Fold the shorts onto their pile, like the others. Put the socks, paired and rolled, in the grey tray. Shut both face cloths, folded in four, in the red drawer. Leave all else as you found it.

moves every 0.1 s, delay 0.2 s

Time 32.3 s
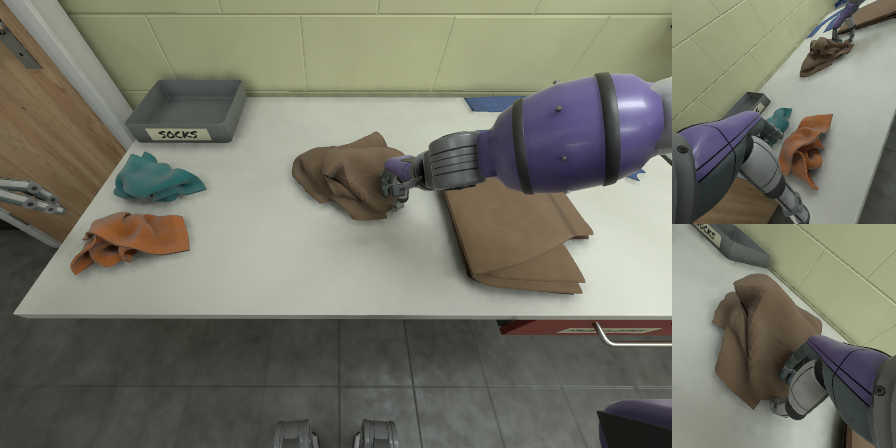C555 R532610346499600502474498596027t515525624i521568625m504567625r488568622e594520291 L381582305500600501450501414096t515512623i521394624m504394625r487393622e376523214 E500555

Rt500504500i500496500m500496500r500495500
Rt500504500r500495500
Rt500504500i501496500m500496500r500494500
Rt500505500m500496501r500494500
Ri500497501r500494500
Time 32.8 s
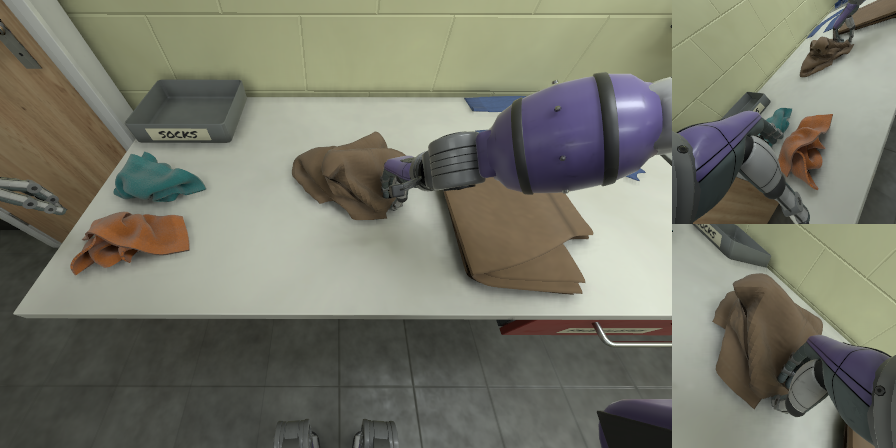C555 R532610346500600501473499596018t515530624i520563625m504562625r488560622e594520291 L381582305500600501450501414096t515512623i521394624m504394625r487393622e376523214 E500555

Rt500505500i500497501m500496501r500494500
Rt500506500i500496500m500495500r500494500
Rt500506500i500494500m500494500r500494500
Rt500507500i500494500m500494500r500495499
Rt499508499i500494499m500500499
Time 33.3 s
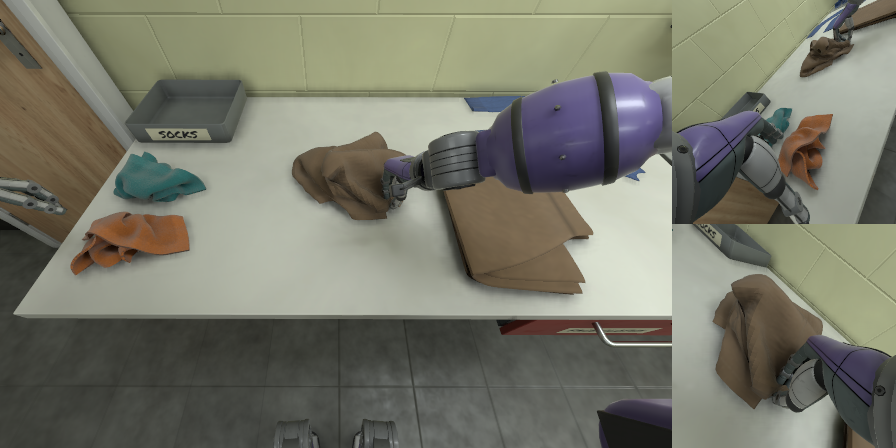C555 R532610346500600501473499596009t516534625i521558626m504557626r488551622e594520291 L381582305500600501450501414096t515512623i521394624m504394625r487393622e376523214 E500555

Rt499503499i500492499m500501499
Rt500514496i500493498m500496499
Rt502528488i499484493m500491497
Rt505541479i498477488m501487495
Rt506545476i498476487m501487494
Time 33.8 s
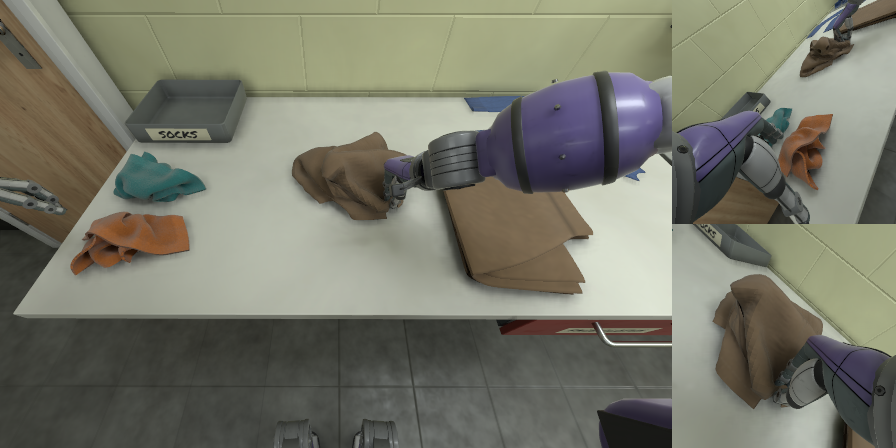C555 R532610346500600501473499596003t515536626i521553626m504555625r487548621e593519291 L381582305500600501450501414096t515512623i521394624m504394625r487393622e376523214 E500555

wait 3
Rt506543476i498475487m500487494
R502503499
R502499499
R501494499
R501491499
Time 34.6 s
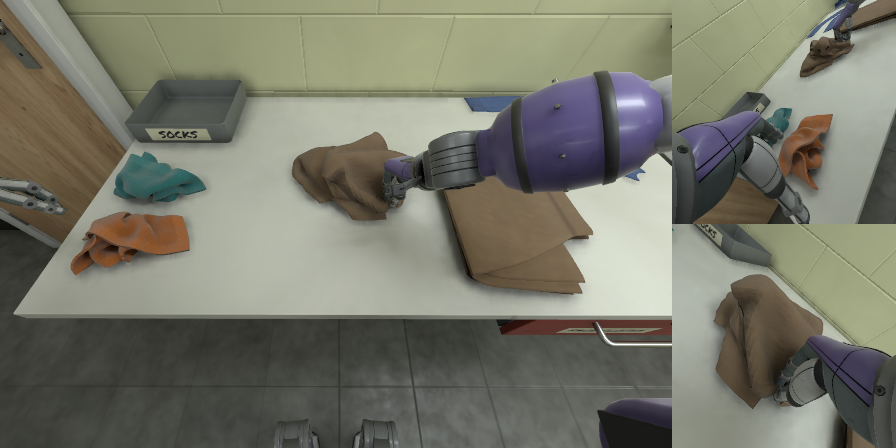C555 R532610346500600501473499596001t515538625i521553626m504554625r487548621e593519291 L381582305500600501450501414096t515512623i521394624m504394625r487393622e376523214 E500555

R500489500
R500488500
R500484501e504493496
R502480500e508495493
R503476501e508492492
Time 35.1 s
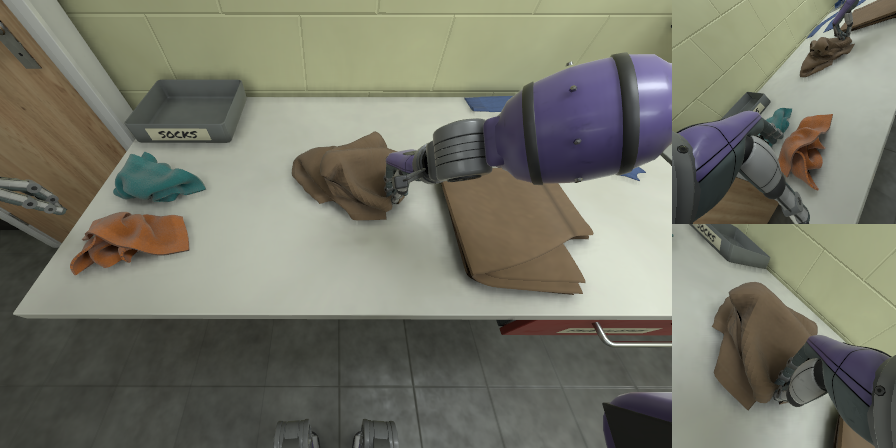C555 R533605345500600500473500596000t515538625i521553626m503554626r488547621e594515290 L381582305500600500450501414096t515512623i521394624m504394625r487393622e376523214 E500555

R503475501
R503474501
R503473501
R503475501
R503475501
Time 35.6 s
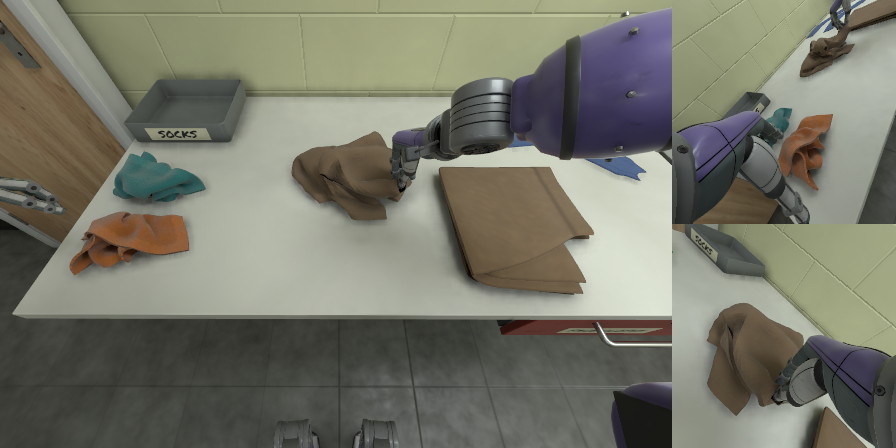C555 R534593346500600500474500596000t515539625i521553626m503554626r488547621e598510286 L382581305500600500450501414096t515512623i521394624m504394625r487393622e376523213 E500555

R503474501
R503474501
R502481500
R501491500
hold
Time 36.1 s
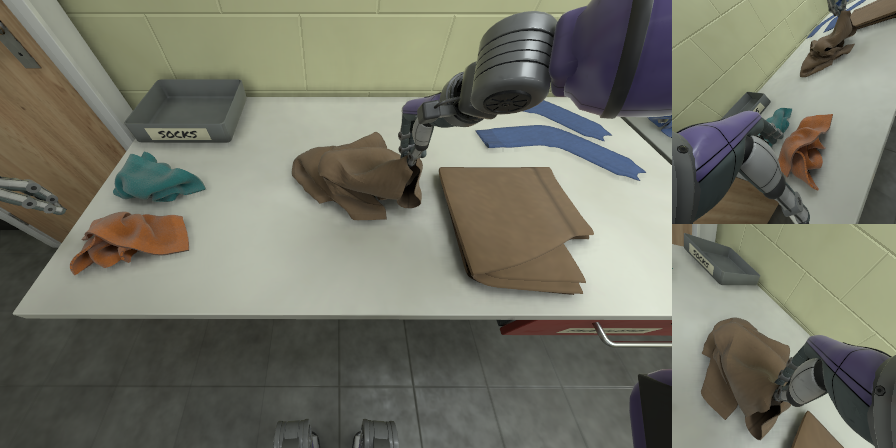C555 R536579346500600500474500596000t515539625i521553626m503554626r488547621e599501282 L381581305500600500450501414096t515512623i521394624m504394625r487393622e376523213 E500555

hold
hold
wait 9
R497489502503499501500
R495479504505499502500
R494474504506499502500
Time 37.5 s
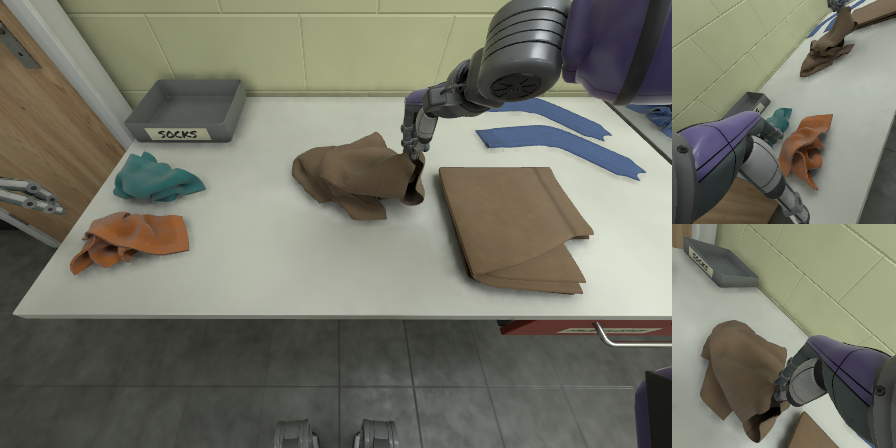C555 R536577346500600500474500596000t515539625i521553626m503554626r488547621e599500281 L381581305500600500450501414096t515512623i521394624m504394625r487393622e376523213 E500555

R493475503506499502500
R493475504507499502500
R494476504506499502500
R494475504506498502500e503496495
R494476504506498502500i497475487e503498496
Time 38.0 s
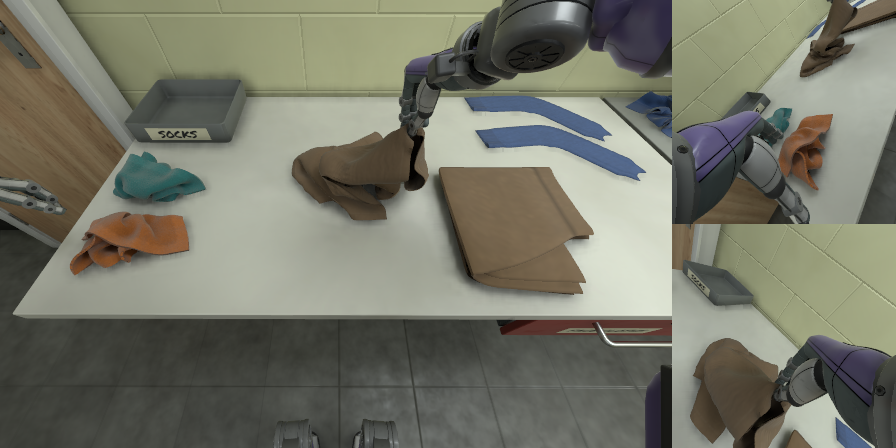C555 R533564349497599511472489595000t515539625i521553626m503555626r488547621e600496278 L381581305500600500450501414096t515512623i521394624m504394625r487393622e376523213 E500555

R494475504507499502500
R493475504507499502500
R493475504507498502500
R494475504506498503500
R494475504506499503500t505543476
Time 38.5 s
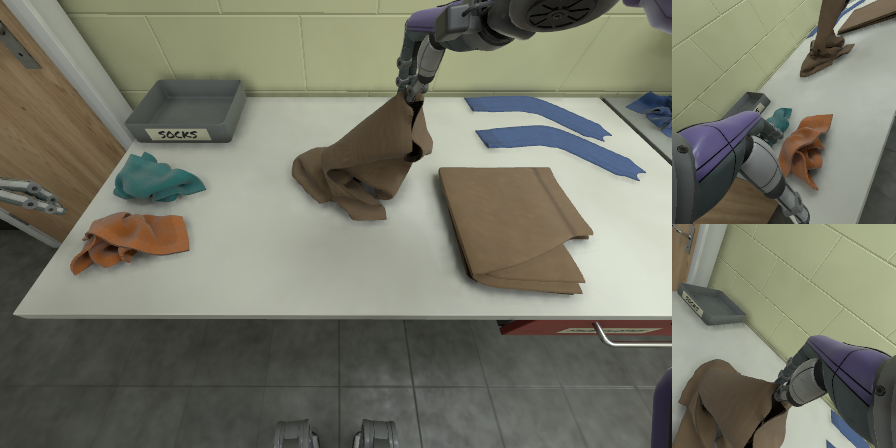C555 R529551351493597523470476592000t515539625i522553626m503555626r488547621e601494276 L381582305500600500450501414096t515512623i521394624m504394625r487393622e376523214 E500555

R494476504506499502500m502485492
R495476504507499502500
R496473503508499503500
R497473502508499503500
R498474502508499503500
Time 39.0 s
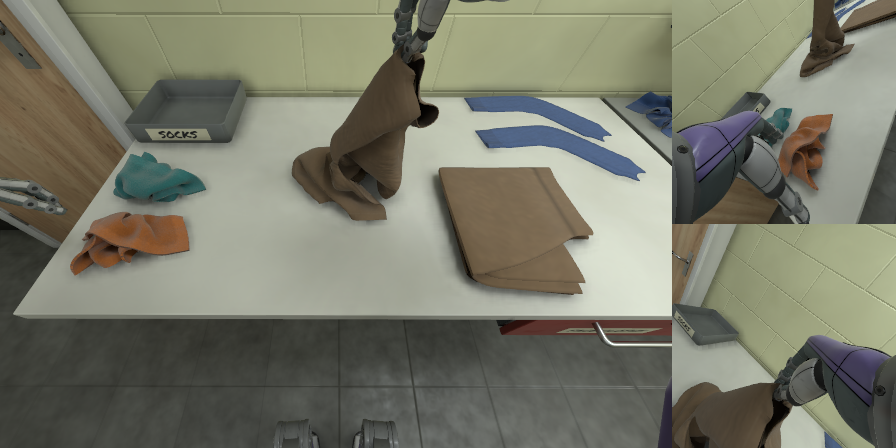C555 R526538354488593534469464588000t516539625i522553626m509555627r488547621e601491273 L381582305500600500450501414096t515512623i521394624m504394625r487393622e376523213 E500555

R497474502507499503500
R497474503507498503500
R497474503508498504500e504502497
R498474502508499504500e504503498
R497474502508499503500
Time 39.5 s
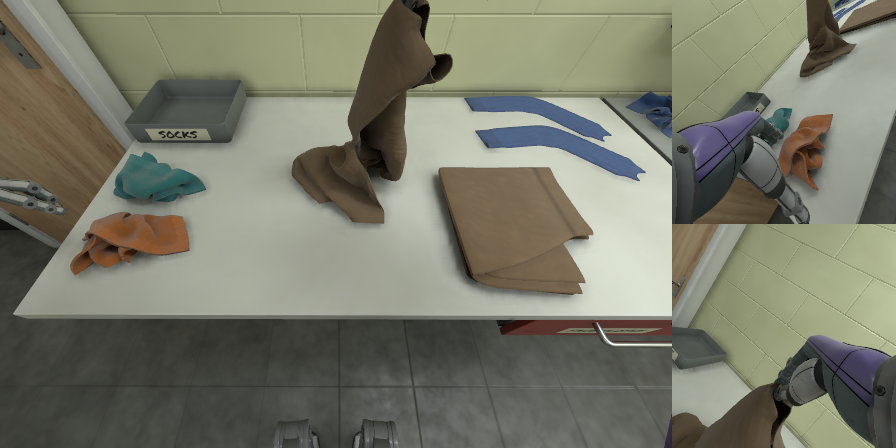C555 R524523356482587546469451581000t516539625i522553626m510555627r488547621e602489271 L381582305500600500450501414096t515512623i521394624m504394625r487393622e376523213 E500555

R497474502508499503500
R497474502508499503500
R497473503507499503500
R497473503507499503500
R497474503508499504500
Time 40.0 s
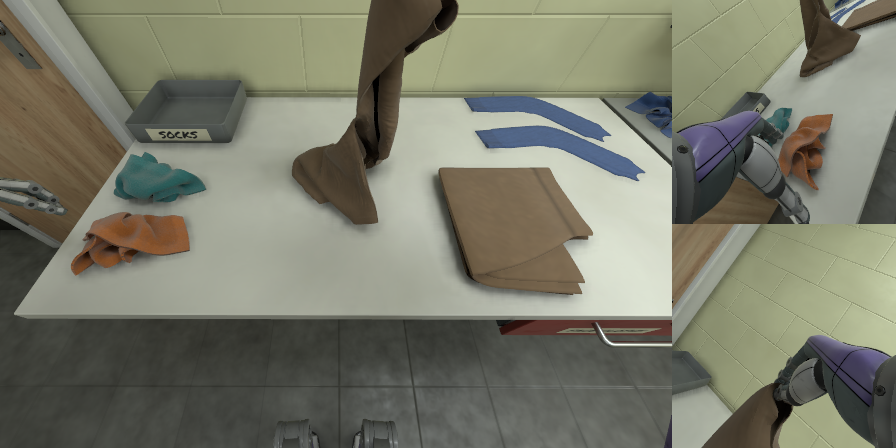C555 R522509357476578558471438573000t516539625i522553626m510555627r488547621e603490269 L381582305500600500450501414096t515512623i521394624m504394625r487393622e376523214 E500555

R497474502508499504500
R498475502508499503500
R497474502508498503500
R497474503508498503500
R497474503508499503500
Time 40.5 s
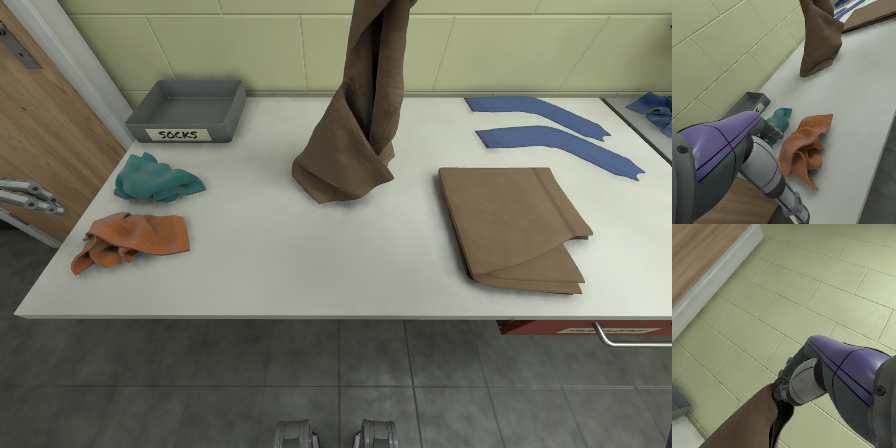C555 R520495359471568567474427562000t516539625i522553626m510555627r488547621e603488269 L381582305500600500450500414096t515512623i521394624m504394625r487393622e376523214 E500555

R497476502507499503500
R498484501
R499494500502500501500
R500499500
hold
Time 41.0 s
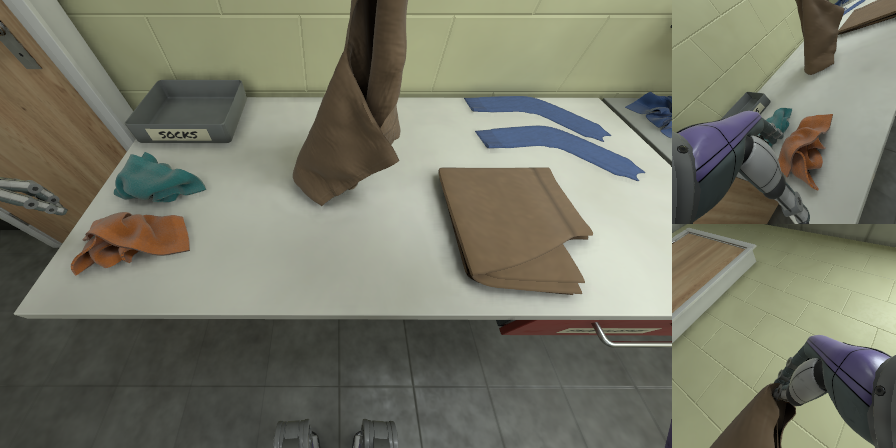C555 R519482361466558574476419553000t516539625i522553626m510555627r488547621e602488270 L381582305500600500450501414096t515512623i521394624m504394625r487393622e376523214 E500555

hold
E500488
E500461
E500429
E500405
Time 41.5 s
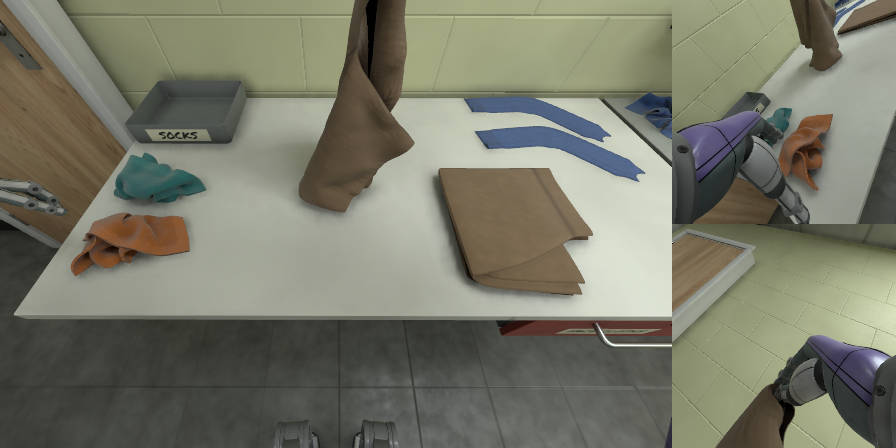C554 R519482361466557575476418552000t516539625i522553626m510555627r488547621e602488270 L381582305500600500450501414096t515512623i521394624m504394625r487393622e376523213 E500555

E500400
E500418
E500449
hold
hold
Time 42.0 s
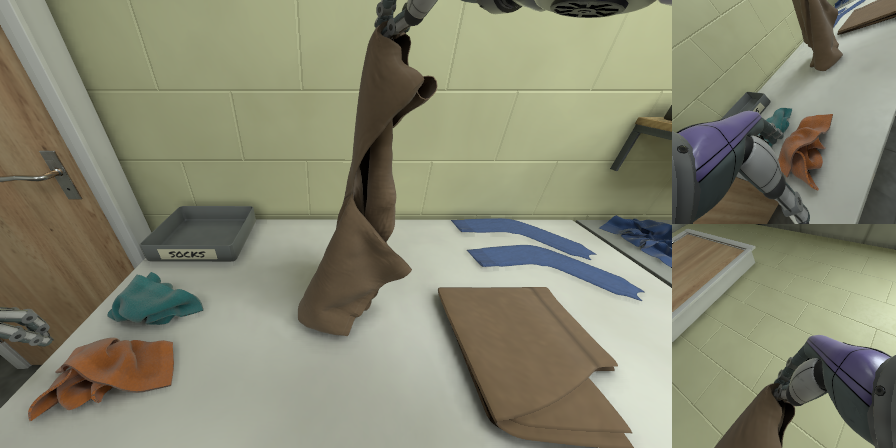C530 R518491356466557575476418552000t516539625i522553626m510555627r488547621e602496265 L381590300500600500450501413096t515512623i521394624m504394625r487393622e376532208 E500530

hold
hold
hold
hold
hold
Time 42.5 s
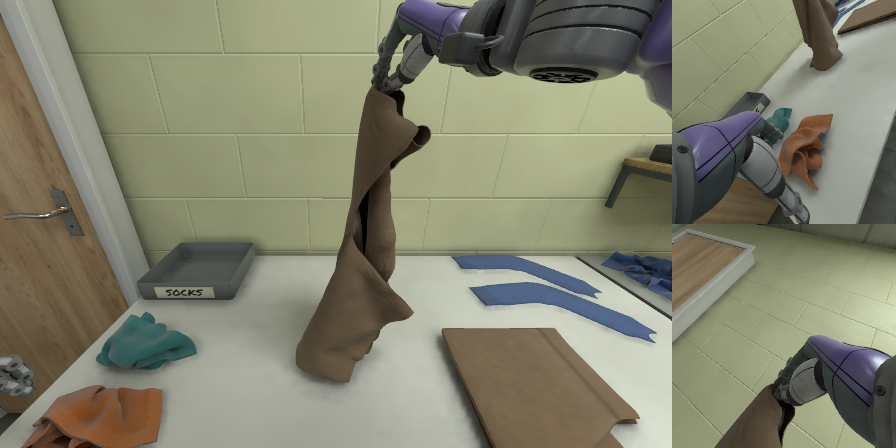C525 R518492356466557575476418552000t516539625i522553626m510555627r488547621e602498265 L381592300500600500450501413096t515512623i521394624m504394625r487393622e376533208 E500525

hold
hold
hold
hold
hold
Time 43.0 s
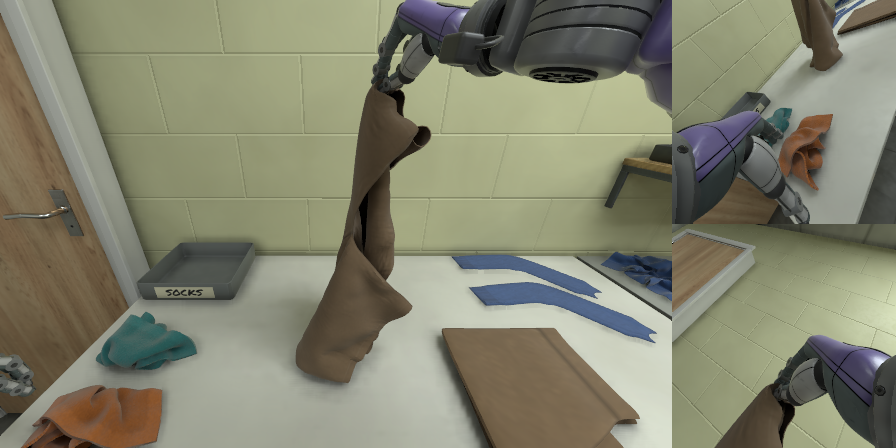C525 R518492356466557575476418552000t516539625i522553626m510555627r488547621e602498265 L381592300500600500450501413096t515512623i521394624m504394625r487393622e376533208 E500525

hold
hold
hold
hold
hold
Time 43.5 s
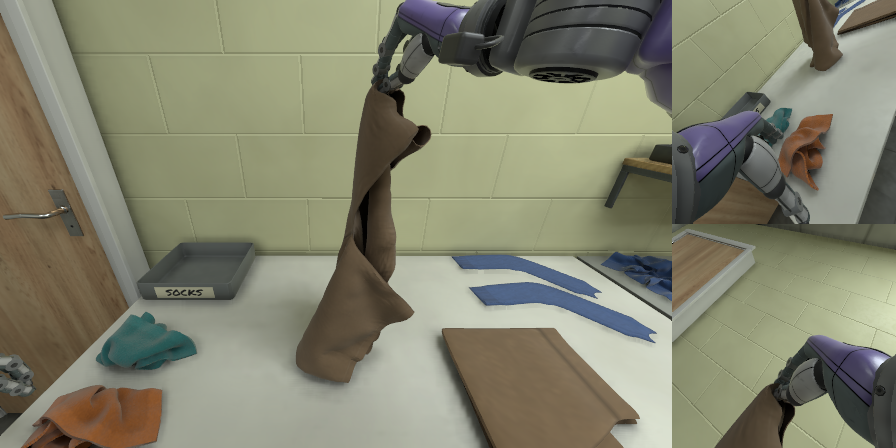C525 R518492356466557575476418552000t516539625i522553626m510555627r488547621e602498265 L381592300500600500450501413096t515512623i521394624m504394625r487393622e376533208 E500525

hold
hold
hold
hold
hold
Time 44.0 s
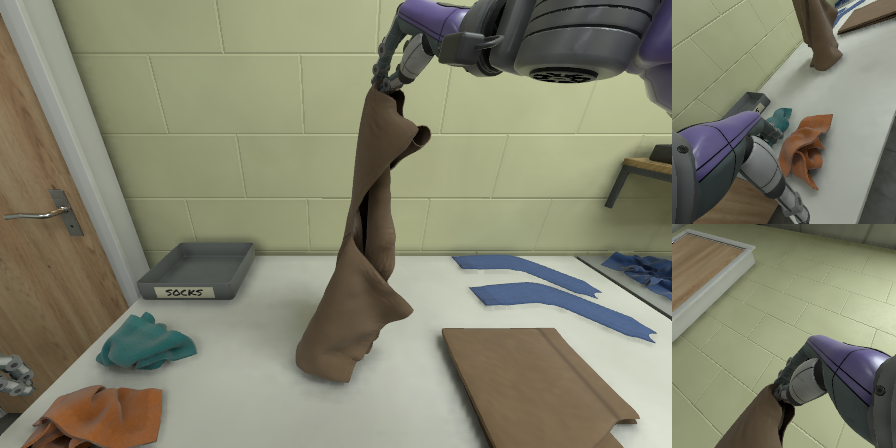C525 R518492356466557575476418552000t516539625i522553626m510555627r488547621e602498265 L381592300500600500450501413096t515512623i521394624m504394625r487393622e376533208 E500525

hold
hold
hold
hold
hold
hold
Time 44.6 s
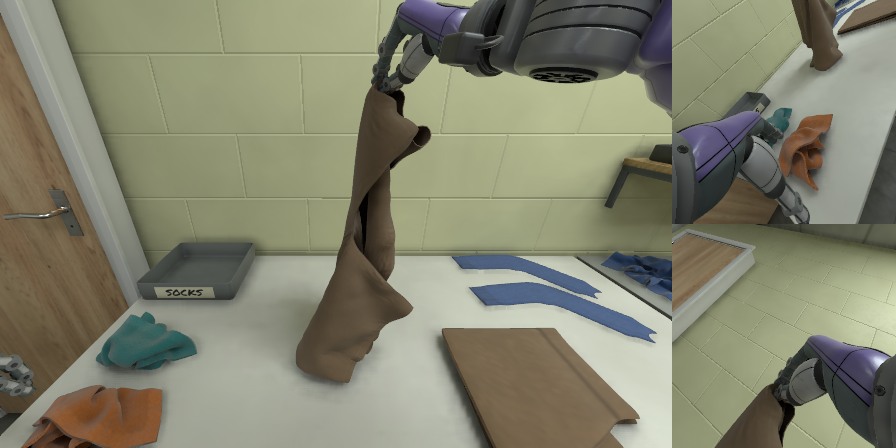C525 R518492356466557575476418552000t516539625i522553626m510555627r488547621e602498265 L381592300500600500450501413096t515512623i521394624m504394625r487393622e376533208 E500525

hold
hold
hold
hold
hold
